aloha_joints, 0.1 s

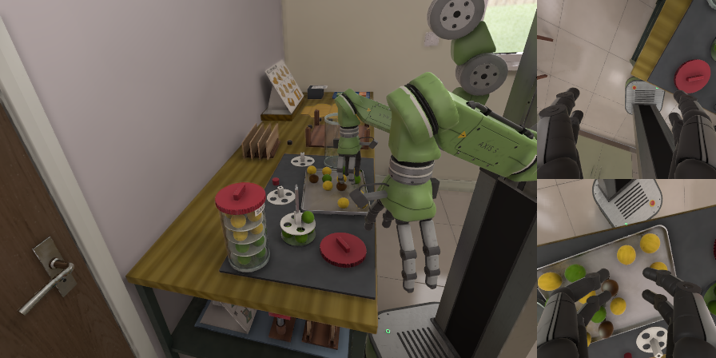R joints 28 -32 31 112 119 154 33, 289 -286 98, -3 10 -99, 57 82 7, 46, tips 18 -31 146, 18 31 147, -18 31 147, -18 -32 147. L joints 4 -44 95 67 105 165 -170, 402 222 246, 0 0 -100, 0 -100 0, 126, tips 18 74 147, 18 -74 147, -18 -74 147, -18 74 147. Torso joints 837. Base. Camera 646 591 632, -7 -87 -50, -99 13 -8
[0.077, -0.769, 1.660, 1.173, 1.829, 2.880, -2.961, 1.00, 0.018, 0.074, 0.147, 0.018, -0.074, 0.147, -0.018, -0.074, 0.147, -0.018, 0.074, 0.147, 0.485, -0.553, 0.537, 1.956, 2.085, 2.689, 0.583, 0.36, 0.018, -0.031, 0.146, 0.018, 0.031, 0.147, -0.018, 0.031, 0.147, -0.018, -0.032, 0.147, 0.837, 0.000, 0.000, 0.000]

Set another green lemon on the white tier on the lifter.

[0.076, -0.770, 1.660, 1.173, 1.828, 2.880, -2.961, 1.00, 0.018, 0.074, 0.147, 0.018, -0.074, 0.147, -0.018, -0.074, 0.147, -0.018, 0.074, 0.147, 0.695, -0.593, 0.649, 1.833, 1.962, 2.786, 0.459, 0.37, 0.018, -0.031, 0.147, 0.018, 0.031, 0.147, -0.018, 0.032, 0.147, -0.018, -0.032, 0.147, 0.837, 0.000, 0.000, 0.000]
